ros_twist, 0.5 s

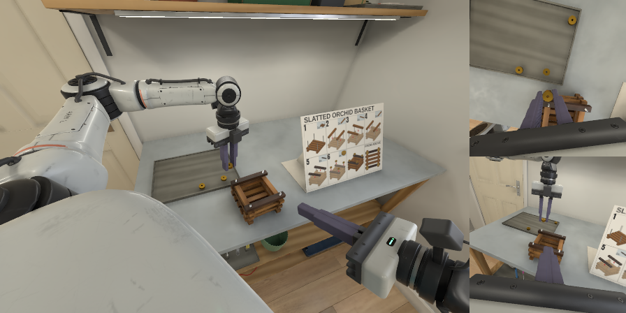R 395 75 181, 19 89 -42, 98 -21 0, 0. L 422 356 132, 0 1 -100, 99 -14 0, 24. Base. Head 43 40. Camera 132 58 520, 56 52 -64, 68 -73 0

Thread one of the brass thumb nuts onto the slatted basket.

right_twist: {linear: {x: 0.000, y: 0.000, z: 0.000}, angular: {x: 0.00, y: 0.00, z: 0.00}}
right_gripper: {position: 0.000}
left_twist: {linear: {x: -0.016, y: -0.074, z: -0.030}, angular: {x: 0.00, y: -0.01, z: 0.53}}
left_gripper: {position: 0.000}
cmd_vel: {linear: {x: 0.000, y: 0.000}, angular: {z: 0.000}}
head: {pan: 0.00, tilt: 0.00}
